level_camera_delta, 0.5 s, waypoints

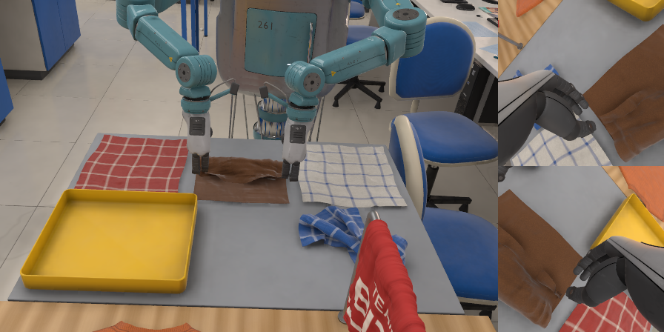R -81 612 917, 0 91 42, -1 42 -91, 23, tips 15 28 124, 21 66 126, 4 66 125. L 121 611 901, 0 90 43, 1 -43 90, 23, tips 15 -28 124, 21 -66 125, 4 -66 125. Base. Camera 685, 3 56 83, 100 -5 0

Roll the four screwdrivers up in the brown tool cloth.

R507481503482500499501t500500500i500501499m500500500 L514481500485500500501t500501500i500500500m500499500 B500500500
